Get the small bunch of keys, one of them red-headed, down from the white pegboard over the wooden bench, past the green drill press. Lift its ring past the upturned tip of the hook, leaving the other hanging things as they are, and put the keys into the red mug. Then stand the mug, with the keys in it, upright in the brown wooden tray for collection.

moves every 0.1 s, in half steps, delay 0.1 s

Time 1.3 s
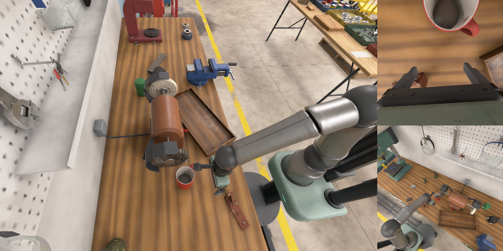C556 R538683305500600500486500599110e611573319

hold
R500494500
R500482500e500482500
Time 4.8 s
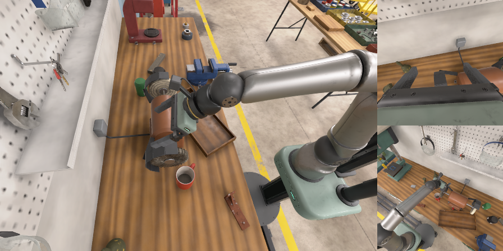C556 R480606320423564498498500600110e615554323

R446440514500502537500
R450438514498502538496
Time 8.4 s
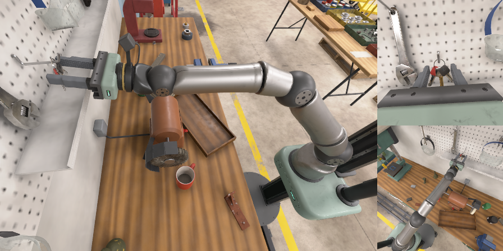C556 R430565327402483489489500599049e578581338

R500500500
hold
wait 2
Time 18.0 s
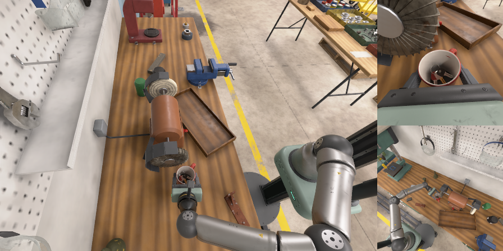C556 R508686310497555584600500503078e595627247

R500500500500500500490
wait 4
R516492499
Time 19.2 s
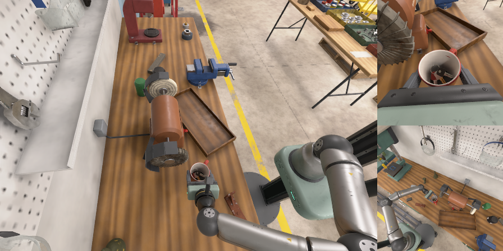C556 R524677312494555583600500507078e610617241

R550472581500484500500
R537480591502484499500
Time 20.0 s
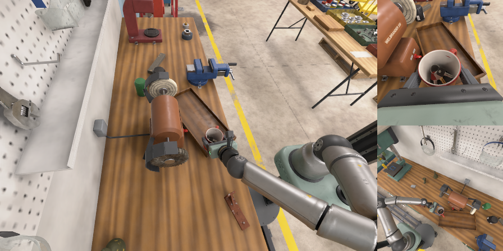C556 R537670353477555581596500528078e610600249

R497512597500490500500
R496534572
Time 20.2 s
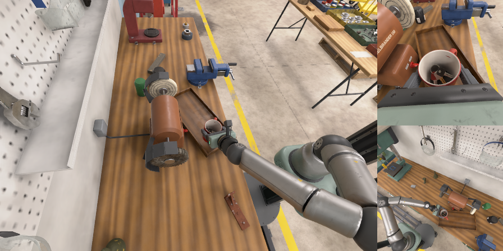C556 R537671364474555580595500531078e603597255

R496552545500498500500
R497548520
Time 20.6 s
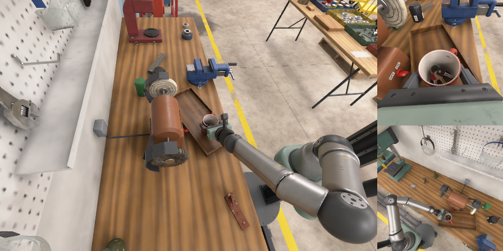C556 R536680375471555579594500534078e591601261

R500518500
R500508500
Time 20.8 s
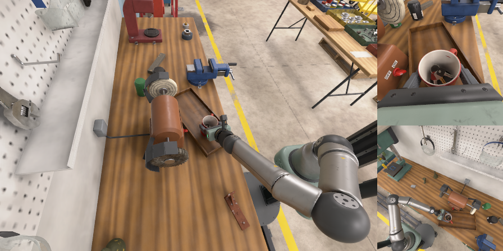C556 R536683376471555579594500534078e589603262

hold
hold
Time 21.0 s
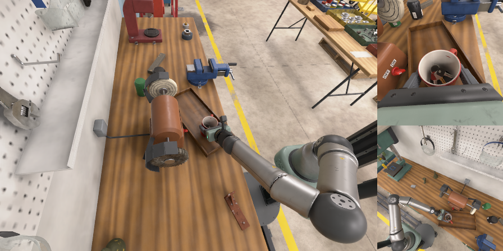C556 R536683376471555579594500534078e589604262

R500500500
hold
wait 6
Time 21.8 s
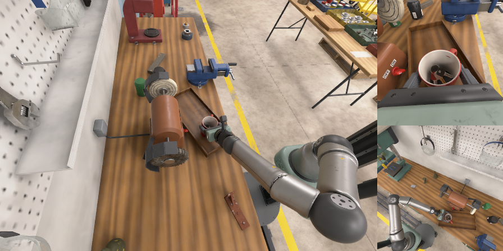C556 R536683376471555579594500534078e589604262

R500500500500500500531
hold
hold
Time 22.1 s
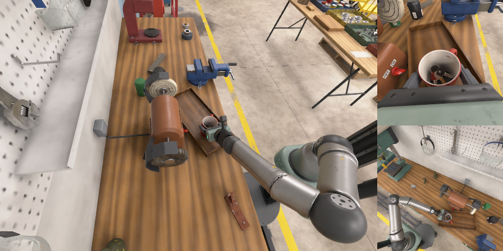C556 R536683376471555579594500534080e589604262

hold
R499496498
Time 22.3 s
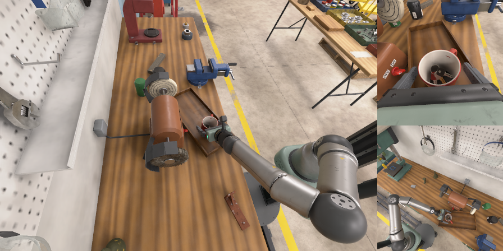C556 R536683376471555579594500534109e589604262

R502486493
R504470486
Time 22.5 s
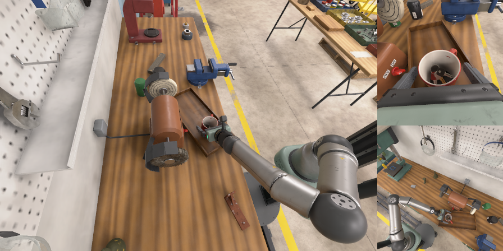C556 R536683376471555579594500534109e589603261

R508446477
R513428471
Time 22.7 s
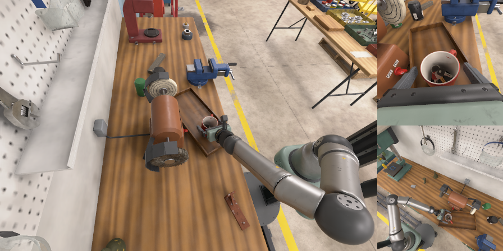C556 R537680374471555579594500534109e592601261

R514420469
R511426472
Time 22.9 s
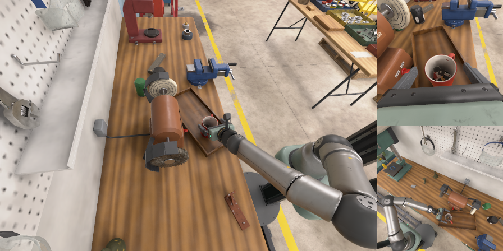C556 R538672371471555579594500534109e598595259

R507446479
R505466488
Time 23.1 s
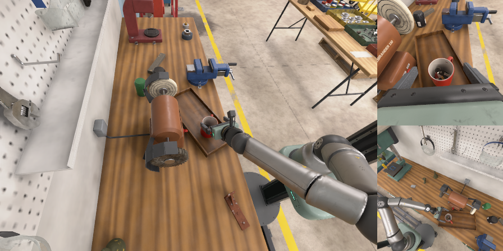C556 R539664368471555578594500534109e605590258

R502484493
R499494498
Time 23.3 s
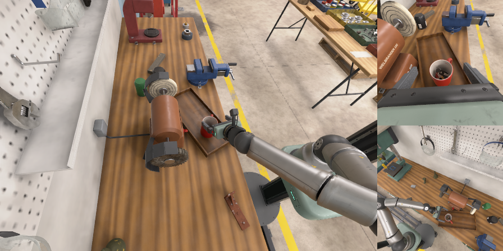C556 R540660366471555579594500534109e609588257

hold
hold
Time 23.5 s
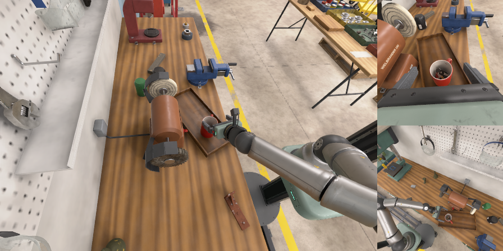C556 R540659366471555579594500534109e609588257

hold
hold
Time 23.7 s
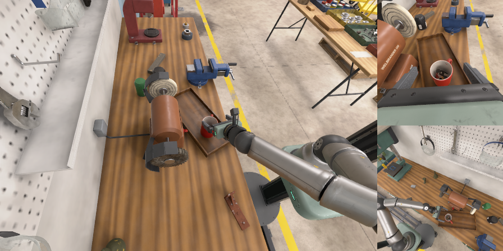C556 R540659366471555579594500534109e609588257

hold
hold
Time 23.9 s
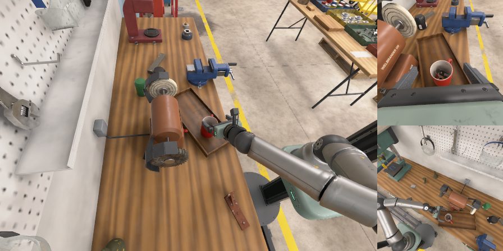C556 R540659366471555579594500534109e609588257

hold
hold
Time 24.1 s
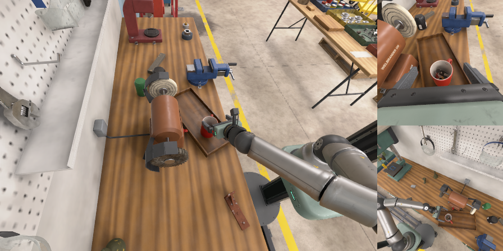C556 R540659366471555579594500534109e609588257

hold
hold
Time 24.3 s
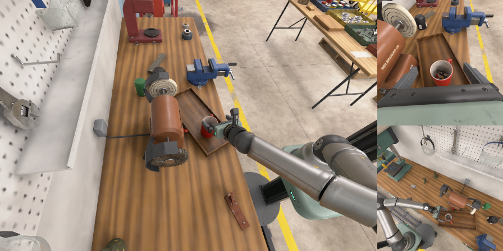C556 R540659366471555579594500534109e609588257

done
